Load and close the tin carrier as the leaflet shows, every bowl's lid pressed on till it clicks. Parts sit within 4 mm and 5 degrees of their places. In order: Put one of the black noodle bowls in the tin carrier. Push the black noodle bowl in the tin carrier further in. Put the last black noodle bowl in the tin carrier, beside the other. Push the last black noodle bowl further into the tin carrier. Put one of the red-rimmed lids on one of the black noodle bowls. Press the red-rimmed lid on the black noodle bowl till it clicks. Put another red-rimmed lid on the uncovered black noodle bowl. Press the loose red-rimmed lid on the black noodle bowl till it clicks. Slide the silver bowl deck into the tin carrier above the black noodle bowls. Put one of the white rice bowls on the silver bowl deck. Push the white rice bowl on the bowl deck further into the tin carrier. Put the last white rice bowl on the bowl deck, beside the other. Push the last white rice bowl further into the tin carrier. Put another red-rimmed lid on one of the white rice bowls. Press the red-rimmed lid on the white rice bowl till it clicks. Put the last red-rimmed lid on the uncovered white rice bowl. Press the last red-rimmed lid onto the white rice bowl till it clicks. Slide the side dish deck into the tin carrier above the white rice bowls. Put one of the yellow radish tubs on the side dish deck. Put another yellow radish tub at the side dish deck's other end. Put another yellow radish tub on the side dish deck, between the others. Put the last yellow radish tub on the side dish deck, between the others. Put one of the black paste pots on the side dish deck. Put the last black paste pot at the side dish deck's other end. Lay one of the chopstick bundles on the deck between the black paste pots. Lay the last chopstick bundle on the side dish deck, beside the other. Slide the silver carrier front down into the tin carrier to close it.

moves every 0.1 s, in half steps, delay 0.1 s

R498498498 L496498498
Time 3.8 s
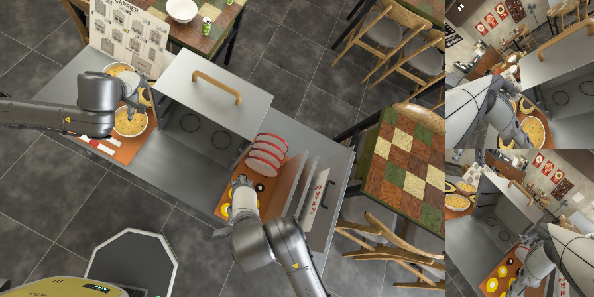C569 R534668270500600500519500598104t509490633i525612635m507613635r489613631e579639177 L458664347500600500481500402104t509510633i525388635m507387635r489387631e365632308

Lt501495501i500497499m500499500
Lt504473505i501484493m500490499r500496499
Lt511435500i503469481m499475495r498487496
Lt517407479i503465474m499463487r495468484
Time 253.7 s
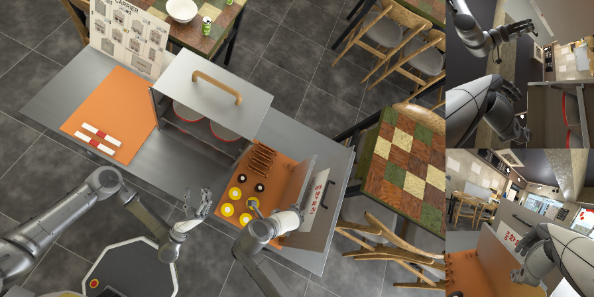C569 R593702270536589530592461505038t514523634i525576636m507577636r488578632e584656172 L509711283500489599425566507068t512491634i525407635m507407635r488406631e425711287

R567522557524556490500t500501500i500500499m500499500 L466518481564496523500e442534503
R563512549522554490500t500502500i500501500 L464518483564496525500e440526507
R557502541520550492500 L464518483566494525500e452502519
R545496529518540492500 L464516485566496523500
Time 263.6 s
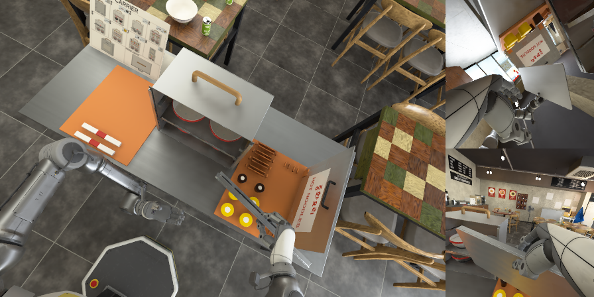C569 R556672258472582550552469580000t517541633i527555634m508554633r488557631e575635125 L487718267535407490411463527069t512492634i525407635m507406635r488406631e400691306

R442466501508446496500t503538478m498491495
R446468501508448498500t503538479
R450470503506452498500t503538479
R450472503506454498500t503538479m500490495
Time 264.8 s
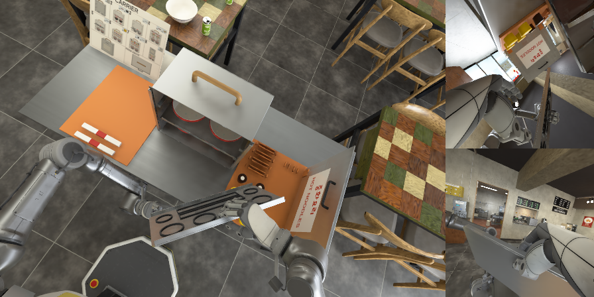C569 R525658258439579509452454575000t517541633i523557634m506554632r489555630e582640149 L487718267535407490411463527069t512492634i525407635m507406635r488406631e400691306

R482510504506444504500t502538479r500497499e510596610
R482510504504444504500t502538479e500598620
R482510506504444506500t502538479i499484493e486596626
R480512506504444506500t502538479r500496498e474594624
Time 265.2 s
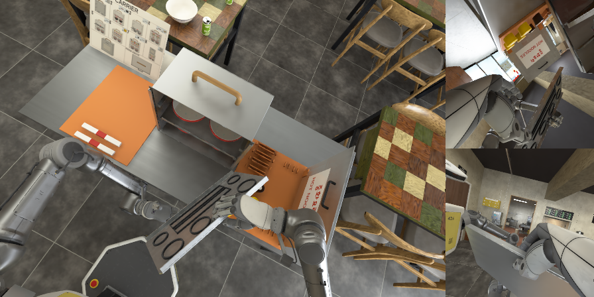C569 R521660258437577488429450549000t517541633i522557634m508554632r489555630e584657170 L487718267535407490411463527069t512492634i525407635m507406635r488406631e400691306

R480512506504446506500t502538479e462584625
R480512506502446504500t502538479e456562615
R482510504502452504500t502538479e458536599
R482506502502460504500t501538479
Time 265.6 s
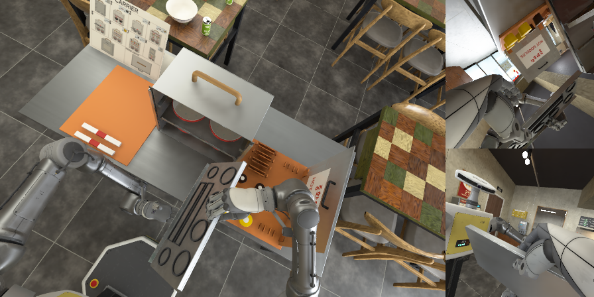C569 R518662259442575467418445518000t517541633i523557634m508554632r489555630e578673193 L487718267535407490411463527069t512492634i525407635m507406635r488406631e400691306

R488504500500474502500t501538479
R492500500500484500500t501538479
Rt501538479
Rt501538479
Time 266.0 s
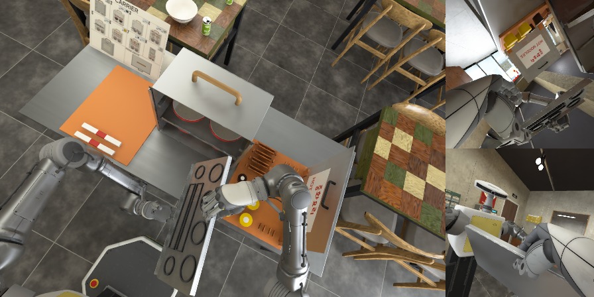C569 R517663259448574458417444503000t517541633i523557634m508554632r489555630e573675203 L486718267535407490411463527069t512492634i525407635m507406635r488406631e400691306

Rt501538479i498485493
R498498498t501538479m498490494
Rt501537479
R498498498500500502500t501537479
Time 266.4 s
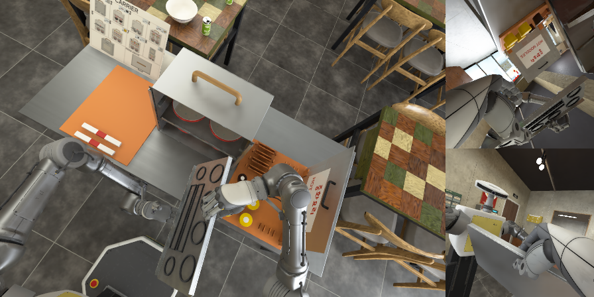C569 R517663259448574458417444503000t517541633i521557634m508554632r489554630e573675204 L486718267535407490411463527069t512492634i525407635m507406635r488406631e400691306

Rt500538479r500497499 L500496498i500501500m500501500r500502500
Rt500538479 L512488490496498496500t501497500i500505500m500505500r500505500
Rt500538479 L526476480492496492500r500505500
Rt500538479 L536464473490496488500t501496500i500505500m500505500r500505500e534514487
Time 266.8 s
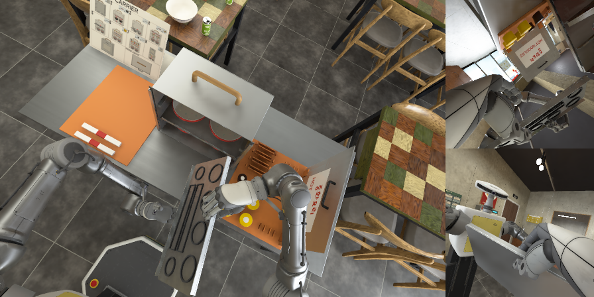C569 R517663259448574458418443503000t517541633i521557634m508554632r489554630e573675204 L488716266534406492410465527065t512491634i525410635m507409635r488410631e400691305

Rt500538479 L540454473490496488500t501496500i500505500m500505500r500505500e538506489
Rt500537479m497489493 L534450481492498492500t501496500i500505500m500505500r500505500
Rt500537479 L522450490t501496500i500505500m500505500r500505500
Rt499537479 L512450496t501496500i500505500m500505500r500505500
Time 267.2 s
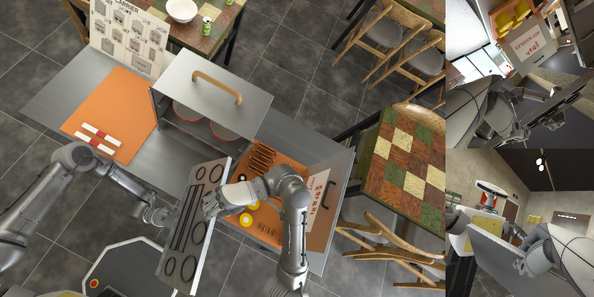C569 R517663259447574458418443503000t517541633i521557634m508554632r489554630e573675204 L496707262527404499407473527054t513486634i525416635m507415636r488416631e407693303

Rt499538479 L510450498t501496500i500505500m500505500r500505500
Rt499537479 L510454498t501496500i500505500m500505500r500505500
Rt499537479 L508460498t501496500i500505500m500505500r500505500
Rt499537480 L504474498t501495500i500505500m500505500r500505500e506480504
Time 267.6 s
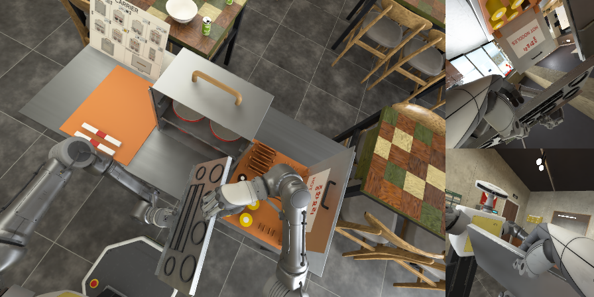C569 R517663259448574458418443503000t517541633i521557634m508554632r489554630e573675204 L498698262527404499408473527043t513481634i525422635m507422635r489422631e407688305

Rt499537480m497488493 L500484498t501495500i500505500m500505500r500505500
Rt499537480 Lt501495500i500505500m500505500r500505500
Rt498537480 L498496500t501495500i500505500m500505500r500505500
Rt498537479 Lt501495500i500505500m500505500r500505500
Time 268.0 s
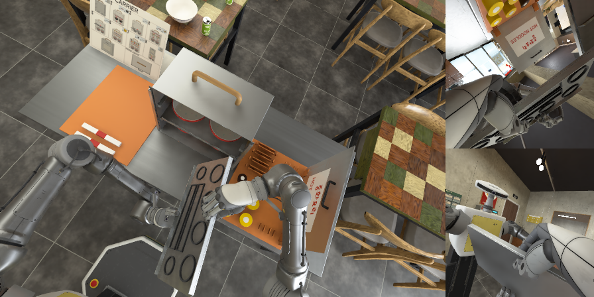C569 R517663259448574458418443503000t517541633i521557634m508554632r489554630e573675204 L499695261528404499408473527031t514475634i525429636m507428636r489428631e408685306

Rt498537479m498488492 Lt501495500i500505500m500505500r500505500
Rt498537479 Lt501495500i500505500m500506500r500505500
Rt498537480i501484493 Lt501495500i500506500m500506500r500505500
Rt497536480i501482492m501490494 L498498498t501496500i500506500m500506500r500505500
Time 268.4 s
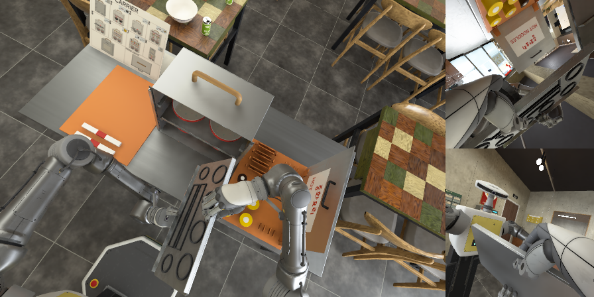C569 R517663259448574458418443503000t517542632i521558634m504552631r489553630e573675204 L499695262528404499408473527018t515469634i525435636m507435636r489435631e408685306

Rt497537480i499483493 Lt501496500i500506500m500506500r500505500
Rt497538479i497489496m501491495 L498496498t500501500i500506500m500506500r500505500
Rt497538479 Lt501494499i500504499m500503499r500506500
Rt497537479i498485493m500490494 Lt502477492i498513494m499506496r500505500
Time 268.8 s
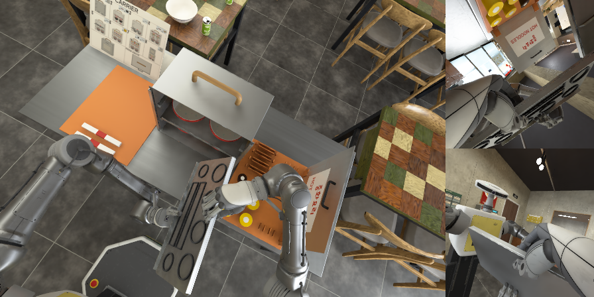C569 R517663259448574458417444503000t517541633i525558635m506553631r489554630e573675204 L499695262528404499408473527012t515469635i525440637m507440636r489441631e408684306

Rt497537480i497487494 Lt505460483i496519490m499509494r500506498
Rt497537480 L496498498500498498500t505458479i495524487m499513493r500509496
Rt496536480i497485493r500497499 Lt503468484i497527486m500514492r501511495
Rt496536480i497482492 Lt502473486i499529485r501510496
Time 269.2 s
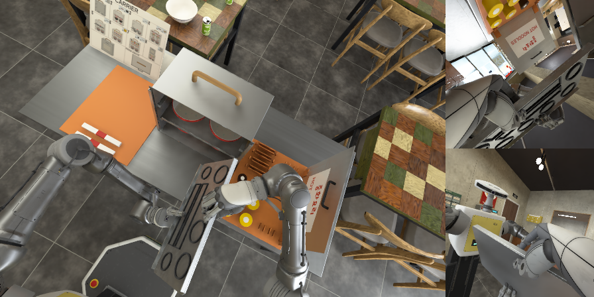C569 R516663259448574458417444504000t517542632i525560635m503552631r489553630e573675204 L500695261529404498408471526000t518455630i523439636m506440635r488442632e408684306

Rt496536481 Lt501473486
R498496498500500500500t495536481 Lt501473487i496528486r500510495
Rt495536481r500497499 Lt501473487
Rt495535481 Lt501473487
